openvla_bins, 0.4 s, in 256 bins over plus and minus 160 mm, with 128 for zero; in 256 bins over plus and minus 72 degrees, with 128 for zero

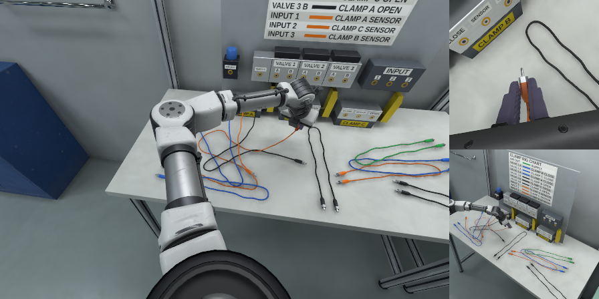R 283 -93 772, 32 29 90, 78 46 -42, 12. Base. Head -4 48. Camera 606, 0 -67 -74

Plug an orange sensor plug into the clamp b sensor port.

151 97 171 128 98 96 1 128 128 128 128 128
